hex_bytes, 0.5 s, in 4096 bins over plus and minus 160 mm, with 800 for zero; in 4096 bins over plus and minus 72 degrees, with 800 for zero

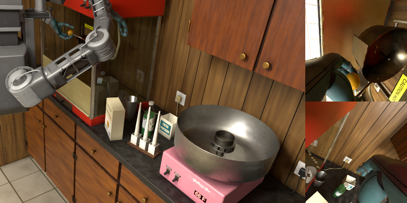R -148 421 1529, 0 100 0, 84 0 54, 96, tips 15 -12 123, 21 106 124, 4 106 125, -13 107 122. L -452 548 1926, 100 -1 -6, -2 -99 -10, 39, tips 15 -22 124, 22 -78 126, 4 -74 126, -12 -72 122. Base. Camera 997, 6 46 89, 99 -13 0

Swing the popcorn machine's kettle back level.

80080080080080080000080080080080080080080080080080080080081A7067FA80080080089C8008398007F77948187FB77F8178007C7800800800800
